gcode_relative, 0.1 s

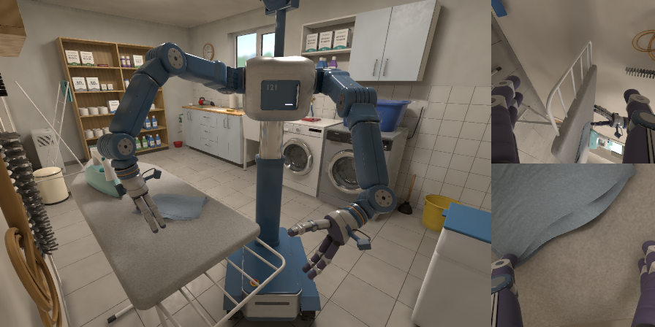R 555 -443 903, -10 16 -98, 73 68 4, 126, tips 0 -80 143, 12 89 139, -12 89 139. L 720 -2 913, 35 -84 -40, 15 -37 92, 126, tips 0 76 146, 12 -74 147, -12 -74 147. Camera 1152 -136 1296, -94 -1 -34, -1 100 0

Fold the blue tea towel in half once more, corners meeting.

T1 G91 G1 X-0.3 Y-2.0 Z0.9
